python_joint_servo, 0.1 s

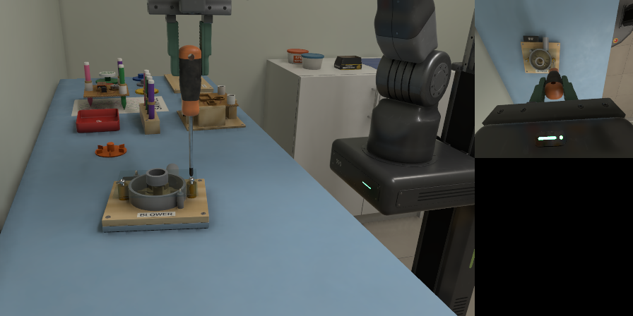R joints -25 33 66 0 82 -63, 577 173 1052, 0 1 -100, -100 4 0, 31. Torso joints 409. Base. Camera 682 799 1172, -26 -89 -38, -96 27 3
arm.servo_j([-0.440, 0.571, 1.145, 0.006, 1.423, -1.094])
arm.gripper.move(0.031)
torso.move(0.409)
base.move(0.000, 0.000, 0.000)

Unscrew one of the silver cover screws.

arm.servo_j([-0.442, 0.569, 1.149, 0.005, 1.420, -0.594])
arm.gripper.move(0.021)
